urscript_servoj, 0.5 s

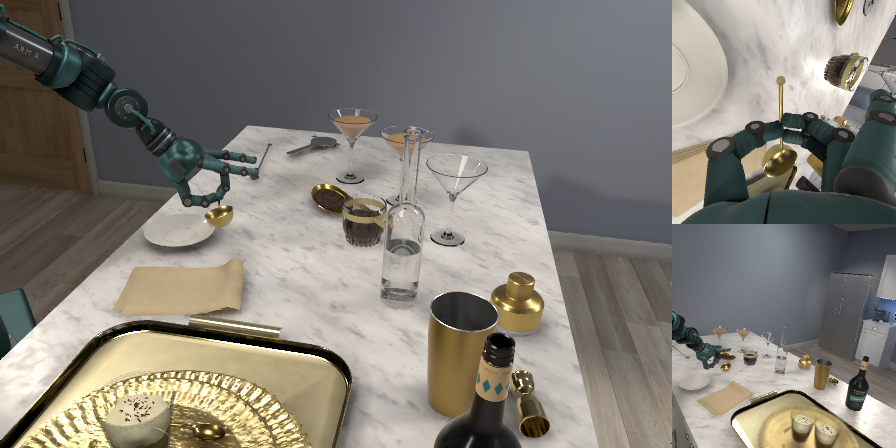R joints -9 5 129 23 10 19, 524 -53 118, 58 -30 -75, 71 -26 66, 0, tips 0 -10 129, 35 95 136, 12 5 131, -12 4 131, -35 93 137. Camera 89 -1104 645, 50 73 -46, 83 -55 3
servoj([-0.1529, 0.0796, 2.2484, 0.4066, 0.1825, 0.3254])
rq_move(255)
set_thumb([0.000, -0.010, 0.129])
set_index([0.035, 0.095, 0.136])
set_middle([0.012, 0.005, 0.131])
set_ring([-0.012, 0.004, 0.131])
set_little([-0.035, 0.093, 0.137])

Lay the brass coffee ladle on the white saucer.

servoj([-0.4978, 0.1506, 2.2984, 0.5652, 0.2081, 0.5446])
set_thumb([0.000, -0.006, 0.125])
set_middle([0.012, 0.004, 0.131])
set_ring([-0.012, 0.003, 0.130])
set_little([-0.035, 0.098, 0.133])
